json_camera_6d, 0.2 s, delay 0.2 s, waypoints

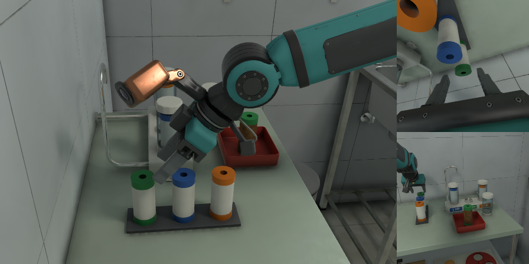R -63 58 693, -64 66 40, -3 50 -86, 59. Camera 536, 3 -87 -50
{"arm": {"position": [-0.063, 0.058, 0.693], "rotation": [0.770, 0.562, 0.302, -0.026, 0.501, -0.865], "gripper": 0.059}}

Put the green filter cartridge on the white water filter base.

{"arm": {"position": [-0.094, 0.092, 0.713], "rotation": [0.773, 0.561, 0.297, -0.031, 0.501, -0.865], "gripper": 0.059}}
